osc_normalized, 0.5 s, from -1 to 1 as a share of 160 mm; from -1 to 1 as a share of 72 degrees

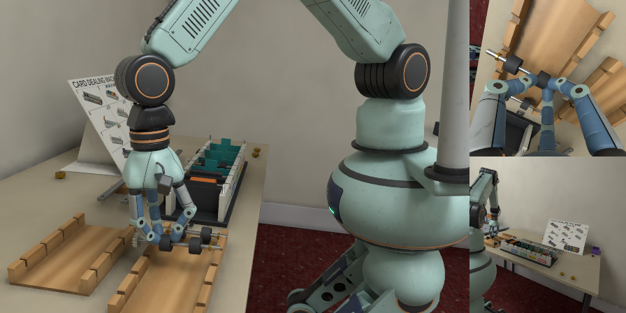R 391 336 71, -11 0 -99, 99 0 -11, 12, tips 0 -26 146, 7 4 147, -7 4 147. Base. Camera 222 853 368, 10 -96 -28, -99 -12 7

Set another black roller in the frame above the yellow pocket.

[0.011, -0.442, 0.353, 0.001, -0.003, -0.006, 0.73, 0.000, 0.000, 0.000, 0.000, 0.000, 0.000, 0.000, 0.000, 0.000, 0.000, 0.000, 0.000]
